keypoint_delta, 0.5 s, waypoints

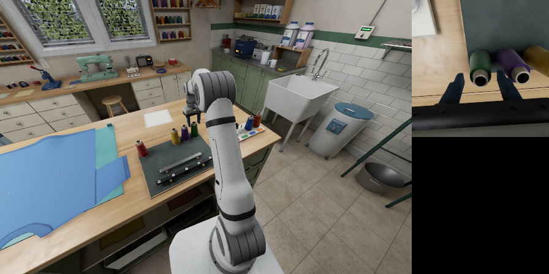R -74 518 683, -1 100 0, -86 0 -51, 55. Base. Camera 1531, 0 68 73, 100 0 0

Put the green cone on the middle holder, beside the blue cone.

R500517500 B500500500
